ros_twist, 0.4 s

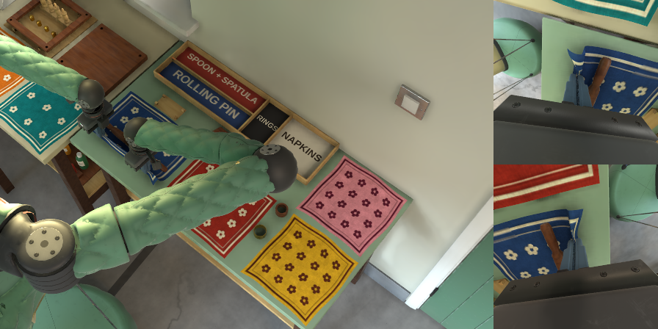R 550 -135 35, -6 2 -100, -96 26 6, 2. L 603 64 35, -6 2 -100, 96 -26 -6, 2. Base. Camera -161 -813 1809, 43 19 -88, 42 -91 0

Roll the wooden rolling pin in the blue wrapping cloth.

right_twist: {linear: {x: 0.024, y: -0.006, z: 0.021}, angular: {x: 0.08, y: 0.32, z: 0.00}}
right_gripper: {position: 0.003}
left_twist: {linear: {x: 0.025, y: -0.007, z: 0.021}, angular: {x: 0.09, y: 0.32, z: 0.00}}
left_gripper: {position: 0.003}
cmd_vel: {linear: {x: 0.000, y: 0.000}, angular: {z: 0.000}}
